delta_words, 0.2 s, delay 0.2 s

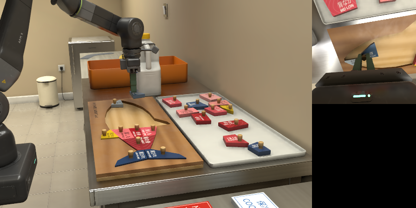R -92 322 1241, 0 100 0, 16 0 -99, 12. Base. Camera 417, -1 30 95, 100 2 0

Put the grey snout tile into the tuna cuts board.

R left 40 down 25 away 60 tipaway 0 close 12 B500500500
